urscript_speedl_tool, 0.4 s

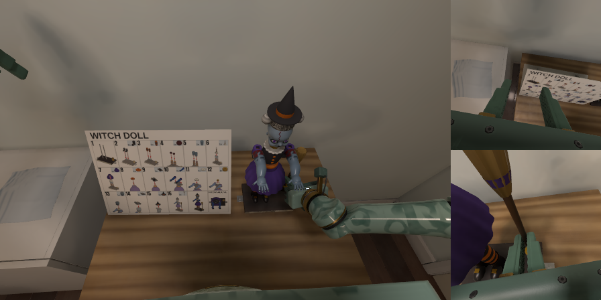R 214 585 330, -20 56 81, 97 1 23, 7. L -418 205 350, 2 94 35, 100 -1 -4, 45. Base. Head -3 52. Camera 679, 0 79 61, 100 0 0

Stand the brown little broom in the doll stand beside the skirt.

speedl(in_tool([-0.032, 0.001, 0.021, 0.00, 0.00, 0.00]), a=5) # right
rq_move(255) # right
speedl(in_tool([0.000, 0.000, 0.000, 0.00, 0.00, 0.00]), a=5) # left
rq_move(150) # left
set_base([0.000, 0.000, 0.000])
set_head([0.00, 0.00])
